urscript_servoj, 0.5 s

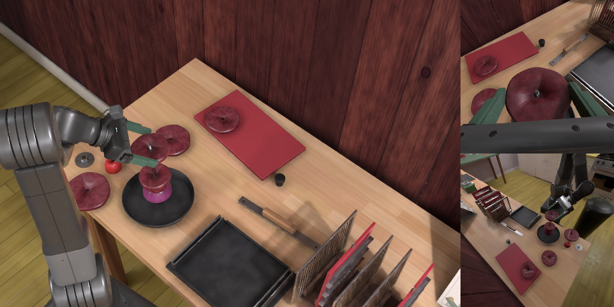R joints -48 15 122 -61 63 -49, 421 99 242, 58 -52 -62, -67 -74 -1, 91. Torso joints 472. Base. Camera -244 -587 1420, 51 34 -79, 56 -83 0
servoj([-0.8456, 0.2663, 2.1283, -1.0693, 1.0967, -0.8535])
rq_move(43)
set_torso([0.472])
set_base([0.000, 0.000, 0.0000])

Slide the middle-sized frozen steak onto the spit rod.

servoj([-0.8023, 0.4562, 2.2227, -1.2377, 0.9448, -0.5756])
rq_move(66)
set_torso([0.470])
set_base([0.000, 0.000, 0.0001])
